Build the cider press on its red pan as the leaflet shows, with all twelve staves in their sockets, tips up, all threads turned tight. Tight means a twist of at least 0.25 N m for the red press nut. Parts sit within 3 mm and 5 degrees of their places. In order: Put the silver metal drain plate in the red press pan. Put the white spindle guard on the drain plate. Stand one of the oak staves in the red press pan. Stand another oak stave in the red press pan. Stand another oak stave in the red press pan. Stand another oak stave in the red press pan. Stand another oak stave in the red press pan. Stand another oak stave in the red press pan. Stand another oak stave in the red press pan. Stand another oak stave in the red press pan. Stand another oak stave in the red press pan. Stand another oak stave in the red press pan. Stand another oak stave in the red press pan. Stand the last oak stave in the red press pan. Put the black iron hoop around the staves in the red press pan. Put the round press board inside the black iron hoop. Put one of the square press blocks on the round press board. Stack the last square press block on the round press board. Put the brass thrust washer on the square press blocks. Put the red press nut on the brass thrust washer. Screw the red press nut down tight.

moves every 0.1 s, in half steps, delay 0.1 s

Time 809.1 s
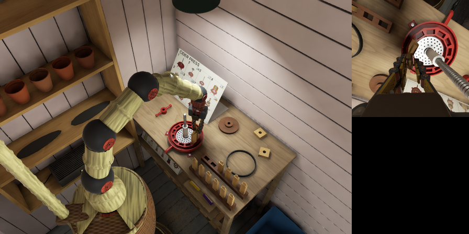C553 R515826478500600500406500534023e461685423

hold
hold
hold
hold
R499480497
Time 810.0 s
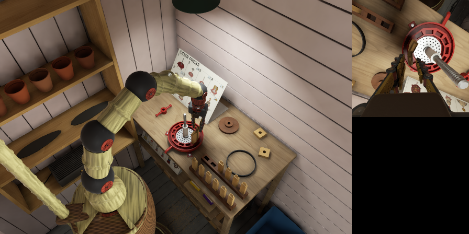C553 R515819478500600500406500534028e458682421

R518456464500480500500
R536486434499464502500
R551500411500448500500
R559510391500438500500
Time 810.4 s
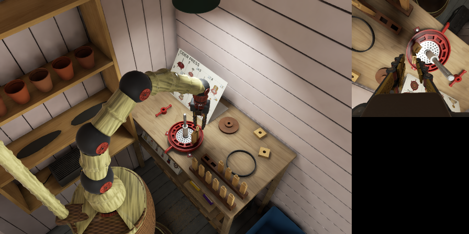C553 R518809471500600500402500521028e457677415

R562510381500434500500
R566508378500430500500
R564508382500430500500
R560510389500434500500
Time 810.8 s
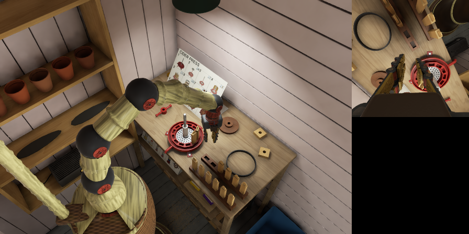C553 R531812448499600501403500476028e463676405

R553512399498442499500
R540516427499458497500
R523522455499474497500
R509522480499486497500
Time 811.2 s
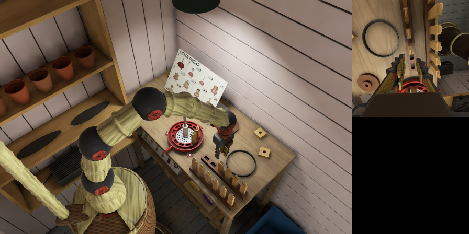C553 R542815428499600501420500440028e469678397

R500516492
hold
hold
R499496497
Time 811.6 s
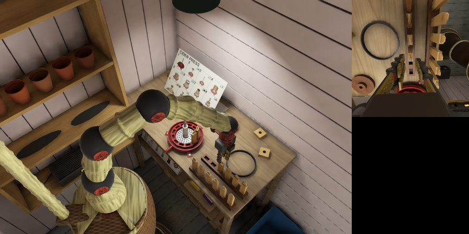C553 R543819426500600500424500435028e471680396

hold
hold
R499510497
R499524497
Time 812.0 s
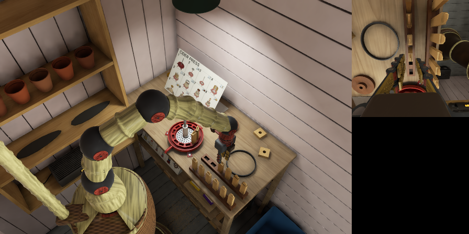C553 R543819426500600500424500435028e471680396

R497540497
R497546497500502500472
R495544496
R497532497
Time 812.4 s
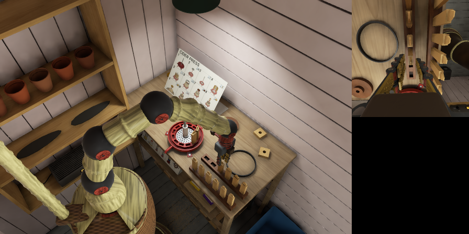C553 R543826426500600500424500435028e474684398

R497516497
hold
hold
hold
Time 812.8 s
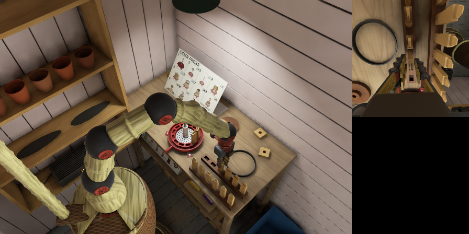C553 R543831426500600500423500436016e476686399

hold
hold
hold
hold
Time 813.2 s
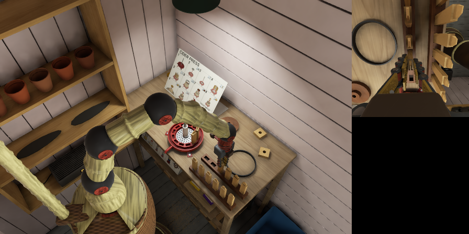C553 R543831426500600500423500436013e476686399

R499478497
R498458499
R496426505500502500500
R489408513499504502500
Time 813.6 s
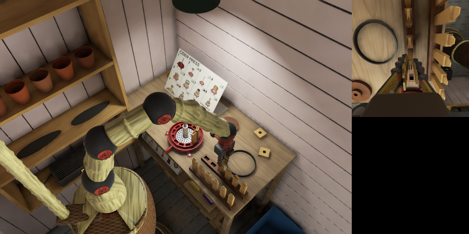C553 R543828426500600500423500436013e475684398

R478404543500510500500
R461418576499518502500
R450432600499524502500
R447436609499526502500
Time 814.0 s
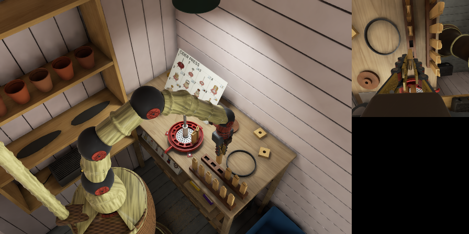C553 R539811434500600500419500441013e466676399

R447438609502528501500
R447436609502528501500
R445436608502528501500
R445436608502528501500
